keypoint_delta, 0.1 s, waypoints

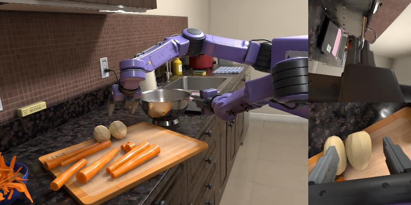R -139 278 933, -31 76 57, 91 7 40, 76. L 153 280 1047, -39 5 92, -6 -100 3, 6. Camera 402, -2 27 96, 100 6 0

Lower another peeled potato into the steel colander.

R496507497502500503504502498 L501500500499504500498495500
